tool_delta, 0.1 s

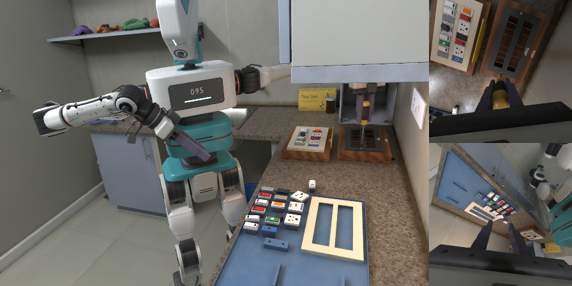R -76 382 827, 64 75 18, -27 0 96, 46. L 575 481 1220, -1 100 -1, 100 1 9, 29. Base. Camera 666, -4 39 92, 99 11 0

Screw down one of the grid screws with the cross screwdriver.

R500500500 L499500500500500442471 B500500500
